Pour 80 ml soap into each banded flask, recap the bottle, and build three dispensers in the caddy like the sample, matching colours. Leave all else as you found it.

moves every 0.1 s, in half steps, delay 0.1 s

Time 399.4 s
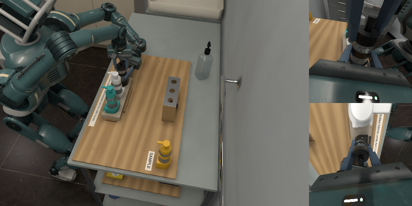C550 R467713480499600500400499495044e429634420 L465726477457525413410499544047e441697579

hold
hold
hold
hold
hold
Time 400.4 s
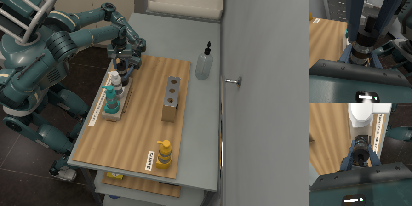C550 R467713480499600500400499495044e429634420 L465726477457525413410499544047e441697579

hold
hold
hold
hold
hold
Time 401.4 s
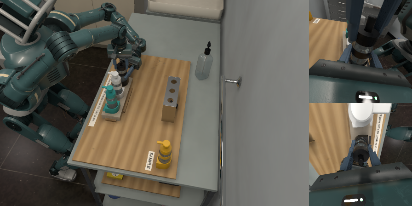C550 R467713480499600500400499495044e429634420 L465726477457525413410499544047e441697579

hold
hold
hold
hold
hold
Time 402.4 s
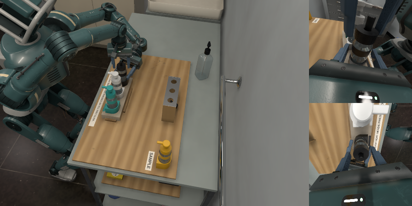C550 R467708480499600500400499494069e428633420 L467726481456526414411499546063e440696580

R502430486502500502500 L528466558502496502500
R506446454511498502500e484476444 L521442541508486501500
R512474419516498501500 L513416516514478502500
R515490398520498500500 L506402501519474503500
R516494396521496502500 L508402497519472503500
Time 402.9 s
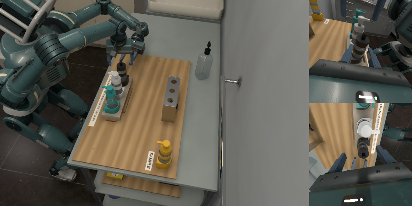C550 R469697465498599511400499492090e424629401 L472708489468534411405494532042e433688586

R516494394521496504500 L515410491519468503500
R514494394521498502500 L525428479521464504500
R516496394521498502500 L542452464523456506500e514462489
R516494394521496502500 L558474451523448506500
R516494392521496502500 L569492441523440504500
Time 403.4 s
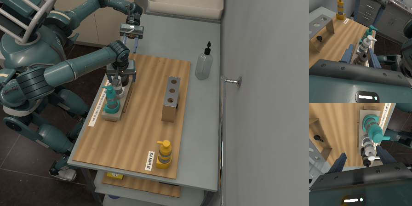C550 R473695436495595531401499489090e419636371 L481691482500551414401488493042e434678585

R516494392521498502500 L576502436521436504500
R516494394523498502500 L580504435519434503500
R516494396521498502500 L582506437516434499500
R516492394521496502500 L579506439514434498500
R515492398521496502500 L574510444510434496500
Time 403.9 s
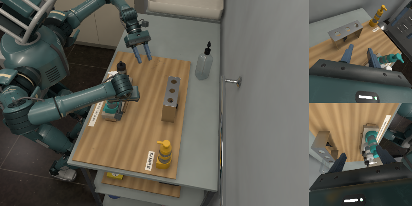C550 R478693407492586550401500486090e412649353 L502691465544563437422493438042e448662568

R511494415517498503500 L561530457507438495500e542450405
R508496442511498502500 L546554472505446495500
R505498471506500501500 L529578491503454493500
L516596501501464494500
L514600502499476496500
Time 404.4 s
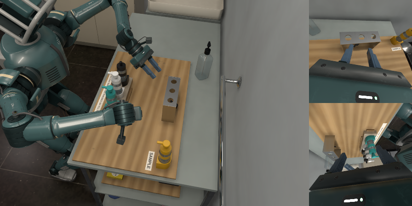C550 R480692393491580559401500485090e411655349 L512707458570563466457499410042e458659549

L520592499500488498500e525544471
L535580494e521540472
L549568487500498498500e519538470
L553560479
L552552475500500500500
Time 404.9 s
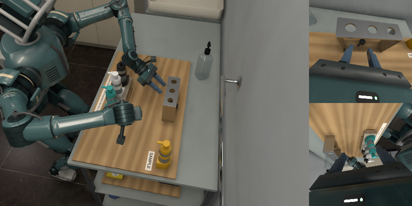C550 R480692394491581558401500485090e411654349 L522728456573561470462499407042e464670540

L541540477
L526528483
L510512490
hold
hold
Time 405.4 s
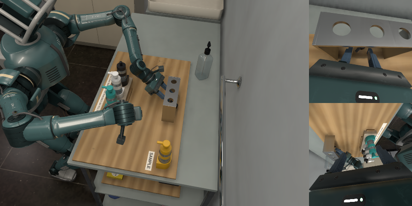C550 R480692394491581558401500485090e411654349 L529734452573562470462500407042e466675535

hold
hold
hold
L500500502
R500500502
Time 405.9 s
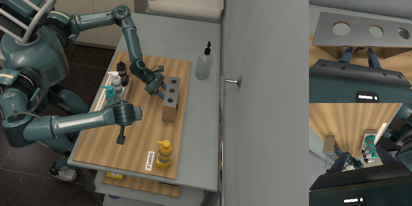C550 R480692394491581558401500485090e411654349 L529734452573562470462499407042e466675535

hold
hold
hold
hold
hold
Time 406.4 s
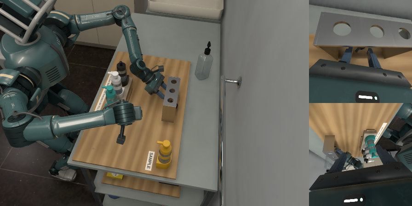C550 R480692394491581558401500485090e411654349 L529734452573562470462499407042e466675535

hold
hold
hold
hold
hold
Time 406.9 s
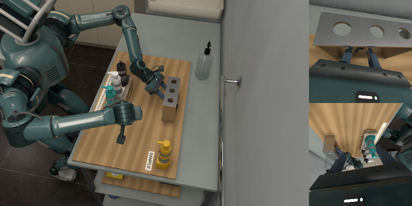C550 R480692394491581558401500485090e411654349 L529734452573562470462499407042e466675535

hold
hold
hold
hold
hold
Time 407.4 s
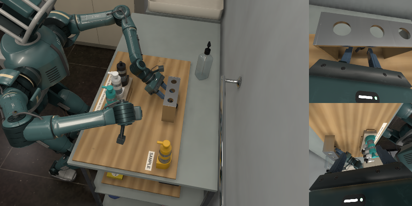C550 R480692394491581558401500485090e411654349 L529734452573562470462499407042e466675535

hold
hold
hold
hold
hold
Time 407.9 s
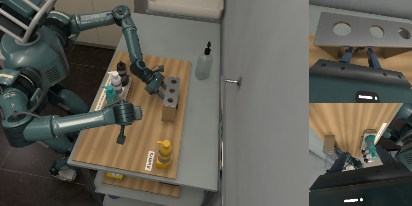C550 R480692394491581558401500485090e411654349 L529734452573562470462499407042e466675535

hold
hold
hold
hold
hold
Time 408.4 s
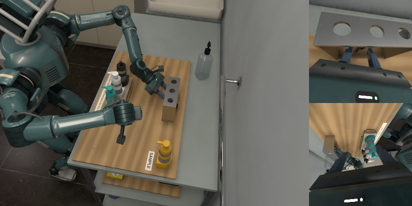C550 R480692394491581558401500485090e411654349 L529734452573562470462499407042e466675535

hold
hold
hold
hold
hold
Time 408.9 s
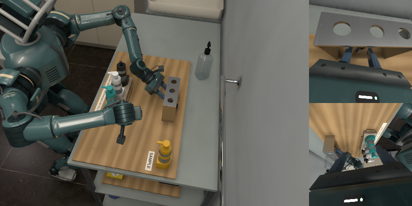C550 R480692394491581558401500485090e411654349 L529734452573562470462499407042e466675535

hold
hold
hold
hold
hold
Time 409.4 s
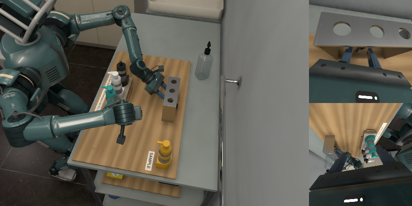C550 R480692394491581558401500485090e411654349 L529734452573562470462499407042e466675535

hold
hold
hold
hold
hold
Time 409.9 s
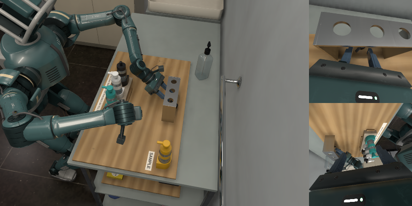C550 R480692394491581558401500485090e411654349 L529734452573562470462499407042e466675535

hold
hold
hold
hold
hold
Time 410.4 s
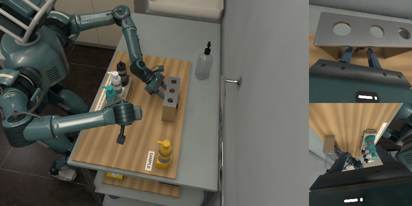C550 R480692394491581558401500485090e411654349 L529734452573562470462499407042e466675535

hold
hold
hold
hold
hold
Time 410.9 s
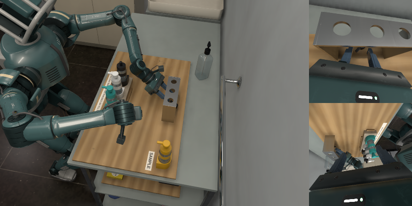C550 R480692394491581558401500485090e411654349 L529734452573562470462499407042e466675535

hold
hold
hold
hold
hold
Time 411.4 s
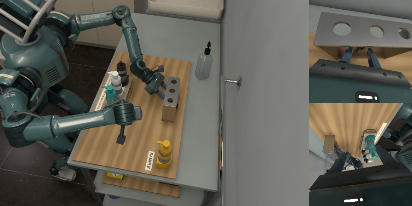C550 R480692394491581558401500485090e411654349 L529734452573562470462499407042e466675535

hold
hold
hold
hold
hold
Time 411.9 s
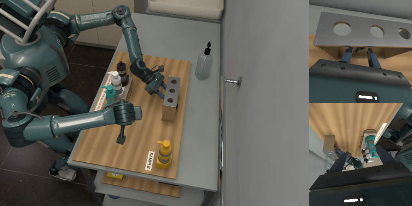C550 R480692394491581558401500485090e411654349 L529734452573562470462499407042e466675535

hold
hold
hold
hold
hold
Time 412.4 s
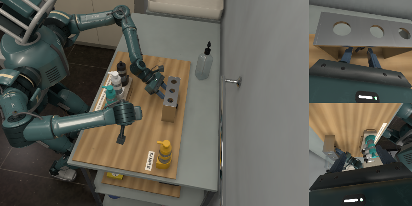C550 R480692394491581558401500485090e411654349 L529734452573562470462499407042e466675535

hold
hold
hold
hold
hold
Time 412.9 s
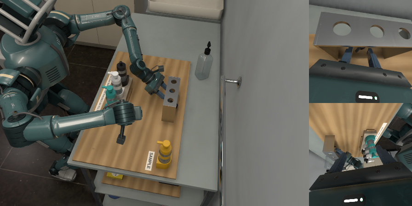C550 R480692394491581558401500485090e411654349 L529734452573562470462499407042e466675535

hold
hold
hold
hold
hold
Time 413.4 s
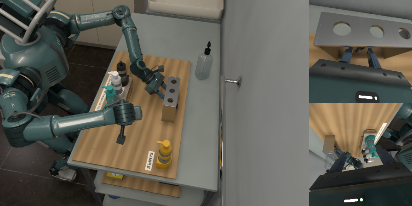C550 R480692394491581558401500485090e411654349 L529734452573562470462499407042e466675535

hold
hold
hold
hold
hold
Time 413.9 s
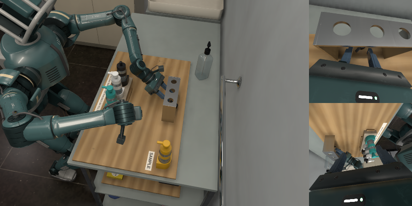C550 R480692394491581558401500485090e411654349 L529734452573562470462499407042e466675535

hold
hold
hold
hold
hold
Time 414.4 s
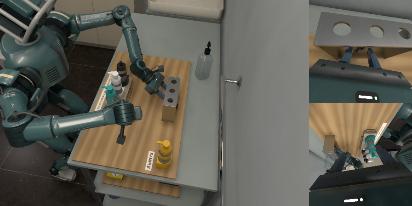C550 R480692394491581558401500485090e411654349 L529734452573562470462499407042e466675535

hold
hold
hold
hold
hold
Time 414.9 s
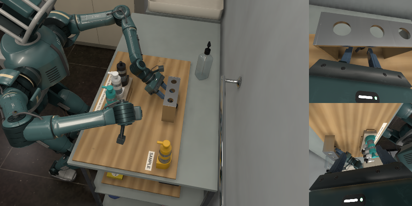C550 R480692394491581558401500485090e411654349 L529734452573562470462499407042e466675535

hold
hold
hold
hold
hold
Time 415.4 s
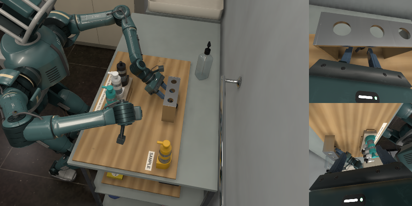C550 R480692394491581558401500485090e411654349 L529734452573562470462499407042e466675535

hold
hold
hold
hold
hold
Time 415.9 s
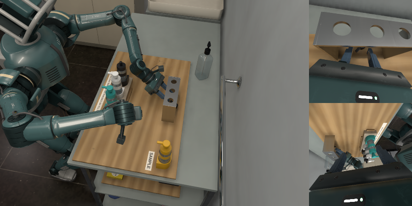C550 R480692394491581558401500485090e411654349 L529734452573562470462499407042e466675535

hold
hold
hold
L505510495
L512520490
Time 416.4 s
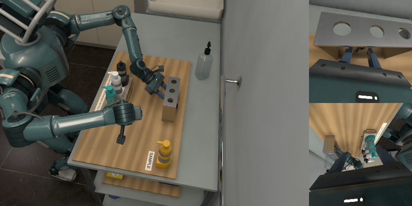C550 R480692394491581558401500485090e411654349 L529735452573562470462499407042e466675535

L521532482
L527538479
L527536481e506520464
L524524488
R500500500 L517514493
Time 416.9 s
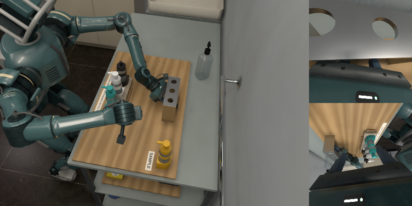C550 R480692394491581558401500485090e411654349 L536744447573562470462500407042e468681527

L511510496500500500460
L506504497500500500460
L502500500500500500460
hold
L498498502
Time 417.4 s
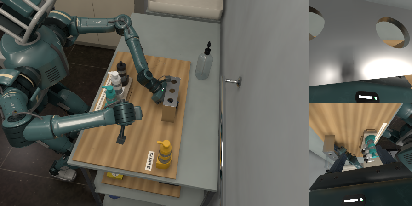C550 R480692394491581558401500485090e411654349 L537745447573562470462500407028e468682526

L492488503
L484474511
L467458522
L455448534
L450444537e487456551
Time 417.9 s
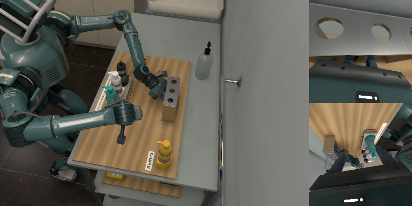C550 R480692394491581558401500485090e411654349 L530737451573562470462500407028e467677534

L448442538e483456552
L443442532502500500500e481458544
L442442526e481460540
L445436520500498500500e481458528
L446426518500494502500e479452520
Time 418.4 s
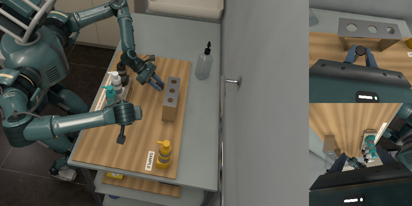C550 R480692394491581558401500485090e411654350 L516720459573561470463500407028e462665545

L439422523501482504500e479448508
L433424532501470504500e479444498
L423434538501462504500e481448487
L418446541503458504500e482448479
L411464546502456502500e485452470
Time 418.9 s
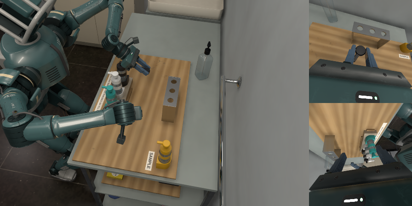C550 R480692394491581558401500485090e411654349 L497701467577563491489499401028e456651545

L403480548502454498500e489456461
L399492550502452498500e490458453
L401498548502452498500e478444445
L421498538502462498500e469440451
L448500525502474498500e469450465
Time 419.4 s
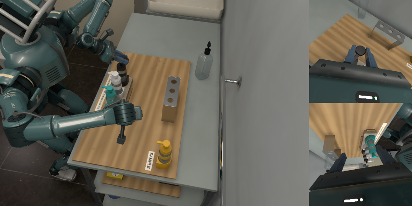C550 R480692394491581558401500485090e411654350 L472698479576561522528500404028e451637534

L474502515500486500500e480472481
hold
hold
hold
hold
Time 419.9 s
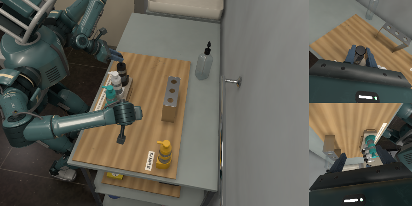C550 R480692394491581558401500485090e411654350 L469698481574561527534500406028e448634532

hold
L500502498
hold
L500500498
hold
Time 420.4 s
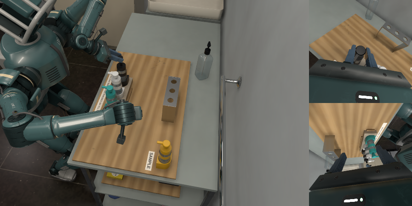C550 R480692394491581558401500485090e411654349 L469699481574561527534500406028e448634531

hold
hold
hold
hold
hold
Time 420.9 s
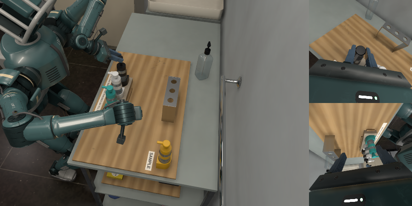C550 R480692394491581558401500485090e411654349 L469699481574561527534500406028e448634531

hold
hold
hold
hold
hold
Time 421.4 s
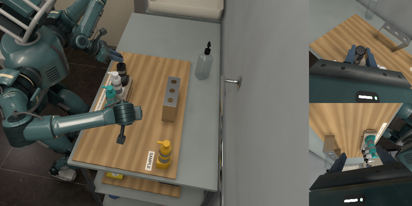C550 R480692394491581558401500485090e411654349 L469699481574561527534500406028e448634531

hold
hold
hold
hold
hold
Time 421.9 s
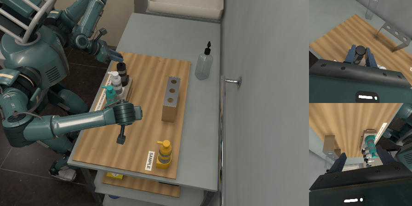C550 R480692394491581558401500485090e411654350 L469699481574561527534500406028e448634531

hold
hold
hold
hold
hold
